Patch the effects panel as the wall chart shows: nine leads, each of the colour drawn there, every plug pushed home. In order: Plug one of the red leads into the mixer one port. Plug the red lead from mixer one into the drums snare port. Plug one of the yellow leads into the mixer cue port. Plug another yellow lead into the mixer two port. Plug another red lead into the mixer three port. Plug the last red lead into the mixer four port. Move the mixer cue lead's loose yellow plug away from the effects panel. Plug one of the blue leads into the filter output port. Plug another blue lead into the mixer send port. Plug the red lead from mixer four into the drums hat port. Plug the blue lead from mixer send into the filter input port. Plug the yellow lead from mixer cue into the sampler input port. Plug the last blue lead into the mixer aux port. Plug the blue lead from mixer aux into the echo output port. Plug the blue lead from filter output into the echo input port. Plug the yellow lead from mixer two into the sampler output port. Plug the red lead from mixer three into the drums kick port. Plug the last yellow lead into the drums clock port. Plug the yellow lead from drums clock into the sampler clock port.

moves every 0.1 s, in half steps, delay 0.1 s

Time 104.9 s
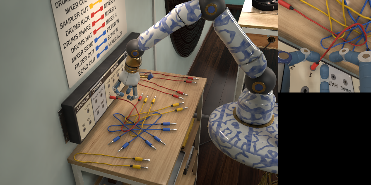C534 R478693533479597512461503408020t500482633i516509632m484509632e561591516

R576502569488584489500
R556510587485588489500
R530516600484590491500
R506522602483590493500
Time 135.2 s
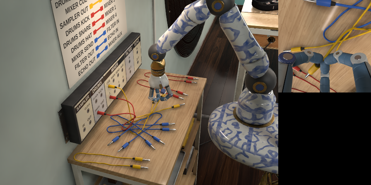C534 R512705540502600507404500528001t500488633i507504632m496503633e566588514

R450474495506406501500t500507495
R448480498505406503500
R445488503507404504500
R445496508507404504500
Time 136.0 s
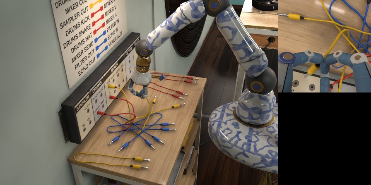C534 R490700541487599509450501414000t500488633i506504632m496503633e564592523

R485504505501478503500
R493502501t500506496i492495494m508495493
Rt500504498i495497497m505497496
Ri496498497m504497497
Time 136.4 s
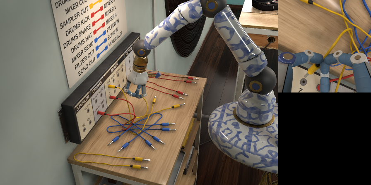C534 R486701542484598506468501405000t500488633i506504632m496503633e563594527

hold
Rt500504498
hold
hold
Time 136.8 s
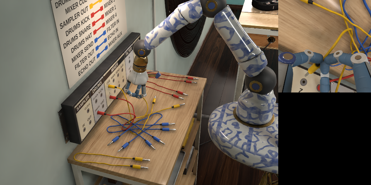C534 R486701542483598506468501405001t500488633i507504632m496503633e563594527

hold
hold
hold
hold
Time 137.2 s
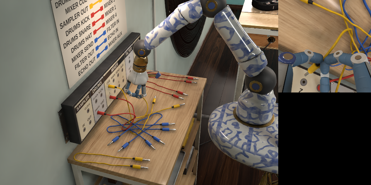C534 R486701542483598506468501405001t500488633i507504632m495503633e563594527

R496500502502498501500
R492500502501496503500
R485500503502494504500
R479500504504492505500
R476502505504492505500
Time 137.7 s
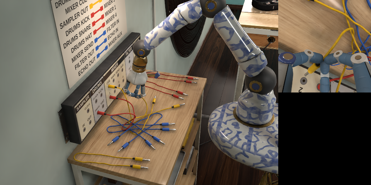C534 R484701542482598507470501405001t500488633i507504632m495503633e562594527

R476502505502494504500
R480500507
R480500507501500503500
R482500508502500508500
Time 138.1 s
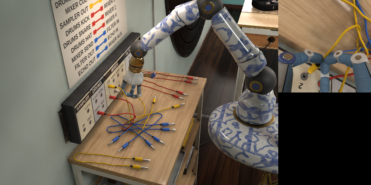C534 R479702544479598508474502403001t500488633i507504632m495503633e560596528

R480500507506498513500
R482500508508498518500
R478498506509498521500
R474498508507498516500t500504497i494497496m505496495
